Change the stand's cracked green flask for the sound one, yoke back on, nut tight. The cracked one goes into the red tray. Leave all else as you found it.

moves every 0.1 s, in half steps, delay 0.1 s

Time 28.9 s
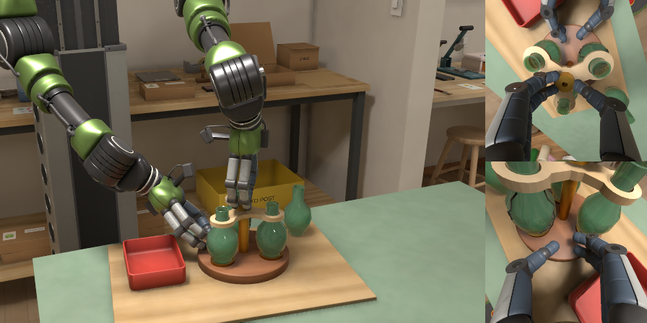C521 R482629488572561467478475406020t500481645i512518647m488518646e383545538 L500607484498599489518512598019t500518645i512482646m488482646e474518551

L496498500502358502500
L496500500502358502500
L496500498500358502500
L498500498500358502500
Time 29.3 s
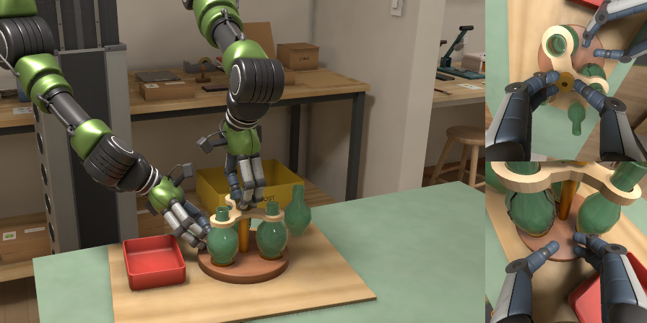C521 R482629488572561467478475406020t500481645i512518647m488518646e383545538 L499607484507599491443511581019t500518645i512482646m488482646e479516550

L498500498498358502500
L500500498498358502500
L500500498498358502500
L500500498498358502500
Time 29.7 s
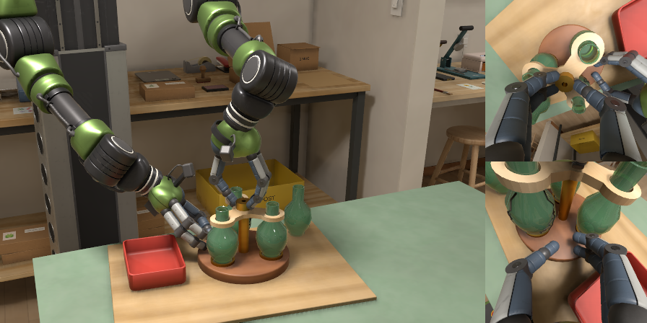C521 R482629488572561467478475406021t500481645i512518647m488518646e383545538 L499607484511599499402511516019t500518645i512482646m488482646e479524558

L502500498498358502500
L502500498498358502500
L502500498498358500500
L502500500498358500500
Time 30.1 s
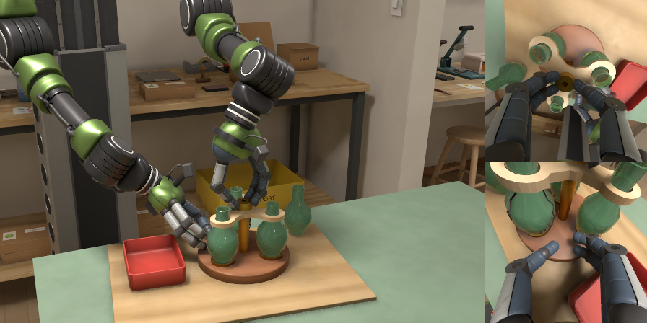C521 R482629488572561467478475406021t500480645i512518647m488518646e383545538 L499606484509599507420511441019t500518645i512482646m488482646e475532568

L502500500498382500500
Rt500493503 L502500500496424500500
Rt500494503
L500500500498486500500
